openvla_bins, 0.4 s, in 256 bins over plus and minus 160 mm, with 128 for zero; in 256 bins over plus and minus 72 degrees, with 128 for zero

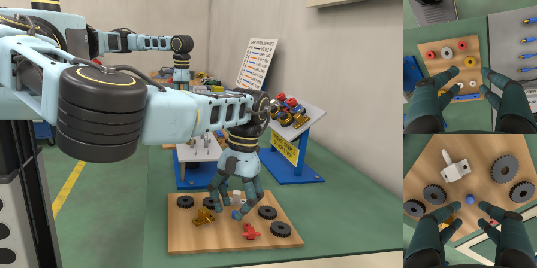R 68 158 586, -11 97 23, 84 22 -50, 29, tips 18 -22 131, 19 23 131, -19 22 131, -19 -22 131. L -79 -130 1095, -3 94 34, 1 -34 94, 36, tips 19 26 131, 19 -26 131, -19 -26 131, -19 26 131. Base. Camera 392, 3 -94 -34

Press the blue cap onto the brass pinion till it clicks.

128 136 131 128 128 128 45 128 132 128 128 125 128 128 125 128 128 133 129 128 128 128 128 128 128 82 128 128 128 128 128 128 128 128 128 128 128 128 128 128 128
